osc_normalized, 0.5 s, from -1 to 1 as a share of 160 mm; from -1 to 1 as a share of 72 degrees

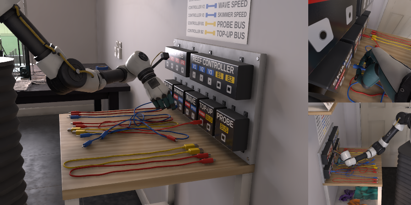R 422 -581 49, 30 -38 -88, -78 -62 0, 2, tips 18 34 106, 19 56 107, 7 45 62, -10 44 56, -22 41 51. Base. Camera -626 -950 373, 89 38 -26, 39 -92 1

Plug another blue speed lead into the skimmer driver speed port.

[0.001, -0.010, -0.005, 0.000, 0.000, 0.000, 1.00, 0.008, 0.052, -0.028, 0.010, -0.037, -0.031, 0.000, 0.000, 0.000, 0.000, 0.000, 0.000, 0.000, 0.000, 0.000, 0.000, 0.000, 0.000]
